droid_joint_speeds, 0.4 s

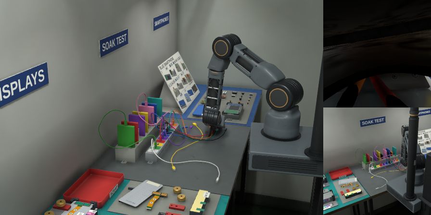R joints 28 54 122 -110 59 -4, 338 -318 22, -9 -87 -49, 99 -10 1, 10. Torso joints 576. Base. Camera 199 1641 802, 20 -92 -34, -98 -21 0

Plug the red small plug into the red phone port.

[-0.07, -0.60, 0.17, 0.46, -0.44, -0.57, 1.00, 0.000, 0.000, 0.000, 0.000]
